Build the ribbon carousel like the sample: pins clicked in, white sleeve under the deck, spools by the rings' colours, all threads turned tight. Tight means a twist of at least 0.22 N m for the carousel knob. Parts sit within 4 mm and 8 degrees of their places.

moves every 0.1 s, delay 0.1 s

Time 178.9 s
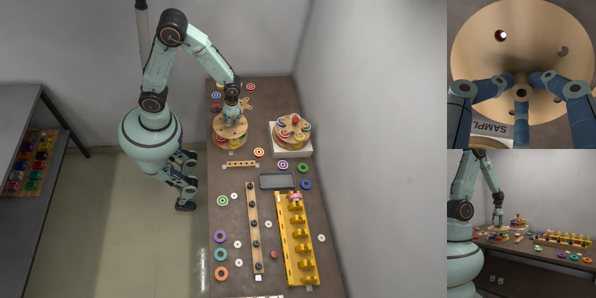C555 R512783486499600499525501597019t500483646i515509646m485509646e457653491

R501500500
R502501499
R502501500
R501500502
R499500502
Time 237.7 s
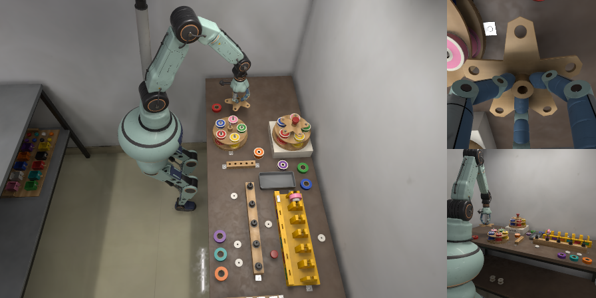C555 R522783522500600500557500582019t500483646i516510646m485509646e465657502

R487487456499518500500
R487488457499518500500
R487489457500518500500
R488490458500517501500
R489491461499516501500
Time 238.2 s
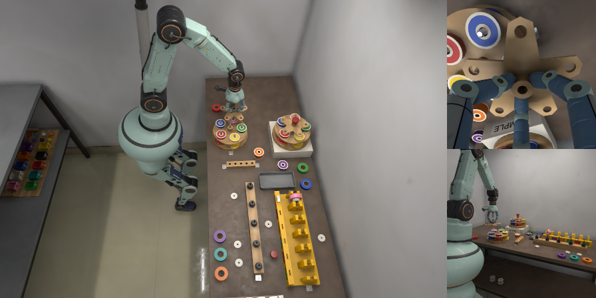C555 R515777498500600501582499558019t500483646i516510646m485509646e454652494

R490494466499514500500
R492500474499511500500
R496506484499507500500
R498507492
R500505498
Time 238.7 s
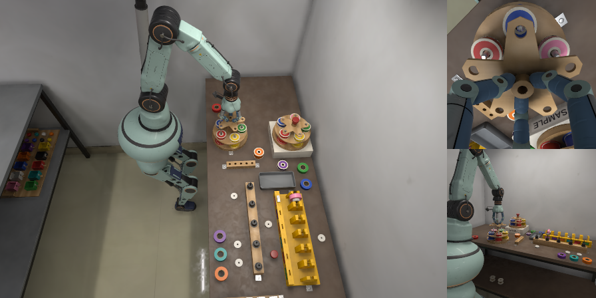C555 R512777486500600500590500543019t500483646i516510646m485509646e451651492

R500503500
R500501500
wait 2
R500503500500501500500
R500507499500502500500
R500510499
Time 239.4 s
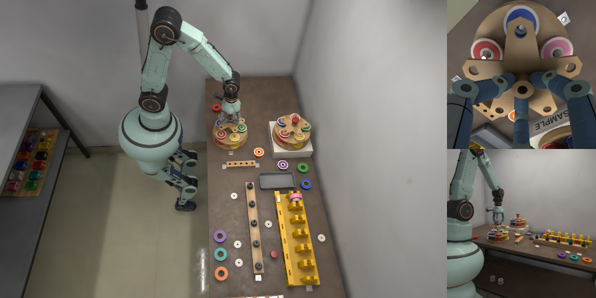C555 R511779486500600500591500542019t500483646i516510646m485509646e453652492

R500510500500501500500
R500510500
R499509500i483489490m517492491
R499507500
R500505500
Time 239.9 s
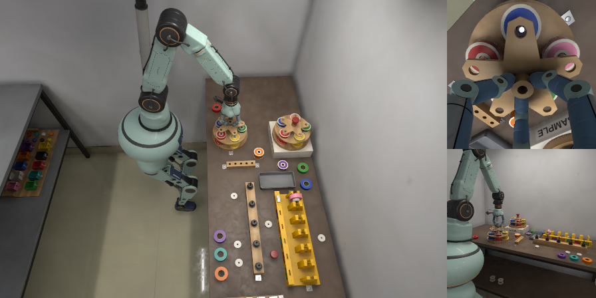C555 R511784486500600500591500541019t500483646i516509646m485509646e457653491

hold
hold
R500500500
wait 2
R500503500
R500506500
R500507500
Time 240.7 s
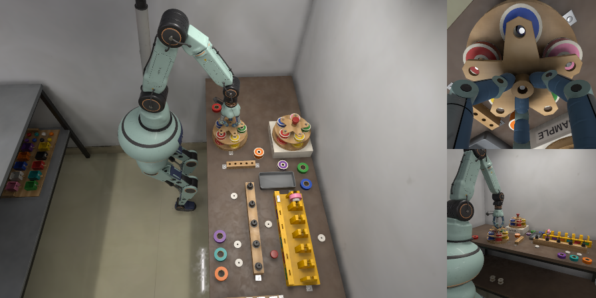C555 R511786486500600500591500541019t500483646i516509646m485509646e459654491

R500508500
R500507500
R500504500
R500502500
hold
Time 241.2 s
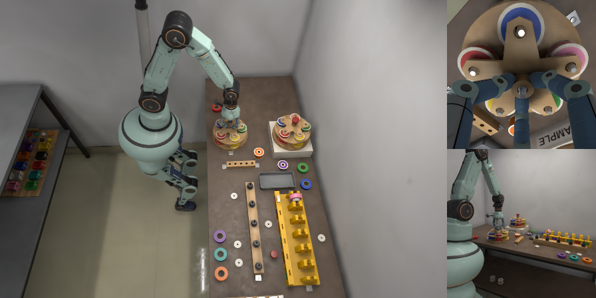C555 R511789486500600500591500541019t500483646i516509646m485509646e461655491

Rt501512495m516491491
hold
Rt500509496i486492493m512493494
R500500500t500503499i495497498m504498498
Rt500499500i501501500m499501500
Rt500497500i503502500m498502500
Rt500495500i504502500m496502500
Rt500493500i505503500m495503500
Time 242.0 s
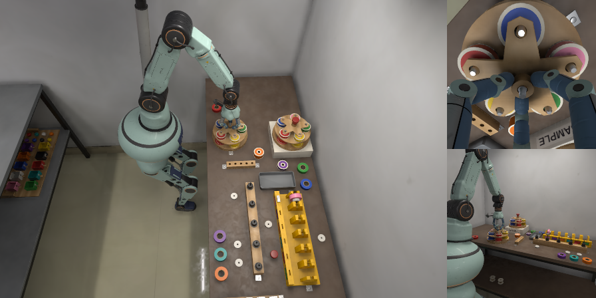C555 R511789486500600500591500541025t500480646i519511646m483510646e461655491

Rt500493500i505503500
R500499500t500494500i505502500
R500497500t500498500
R500493500t500501500i499499500
R500486500
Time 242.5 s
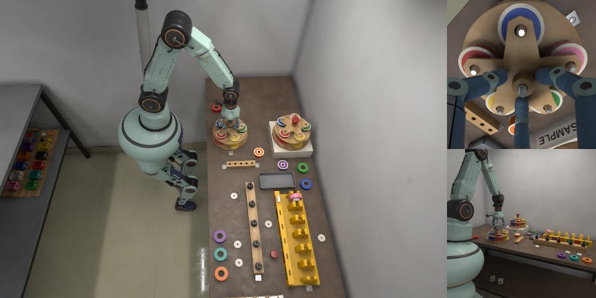C555 R511788486500600500591500541037t500473646i524513646m479513646e460654491

R500480500
R500481500
R500486500
R500492500
R500495500
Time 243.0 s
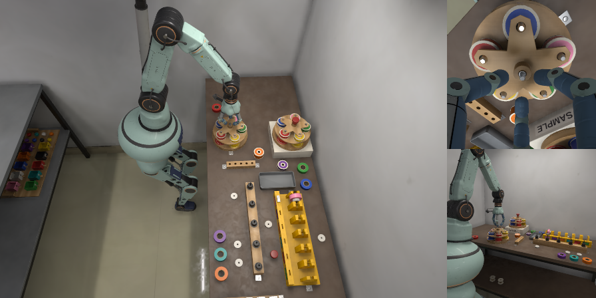C555 R511779486500600500591500541035t500475646i522512646m478513646e453652492

hold
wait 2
B500499500
B500495500
B500490500
B500485500
